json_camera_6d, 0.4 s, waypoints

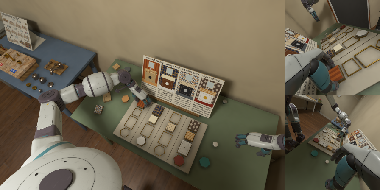R 527 265 872, 13 53 84, -83 -41 39, 70, tips 22 12 153, 34 103 155, 9 103 154. L -4 53 1271, 12 52 84, -87 -36 35, 50, tips 22 -22 153, 34 -92 155, 9 -92 154. Base. Camera 1143, -13 -52 -84
{"right": {"position": [0.527, 0.265, 0.872], "rotation": [-0.547, 0.743, -0.385, -0.827, -0.407, 0.388], "gripper": 0.070, "thumb": [0.022, 0.012, 0.153], "index": [0.034, 0.103, 0.155], "middle": [0.009, 0.103, 0.154]}, "left": {"position": [-0.004, 0.053, 1.271], "rotation": [-0.484, 0.774, -0.409, -0.866, -0.357, 0.349], "gripper": 0.050, "thumb": [0.022, -0.022, 0.153], "index": [0.034, -0.092, 0.155], "middle": [0.009, -0.092, 0.154]}, "base": [0.000, 0.000, 0.000]}

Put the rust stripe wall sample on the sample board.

{"right": {"position": [0.527, 0.265, 0.872], "rotation": [-0.547, 0.743, -0.385, -0.827, -0.407, 0.388], "gripper": 0.071, "thumb": [0.022, 0.012, 0.153], "index": [0.034, 0.104, 0.155], "middle": [0.009, 0.103, 0.154]}, "left": {"position": [-0.004, 0.052, 1.270], "rotation": [-0.484, 0.774, -0.409, -0.866, -0.357, 0.349], "gripper": 0.054, "thumb": [0.022, -0.019, 0.153], "index": [0.034, -0.094, 0.155], "middle": [0.009, -0.095, 0.154]}, "base": [0.000, 0.000, 0.000]}
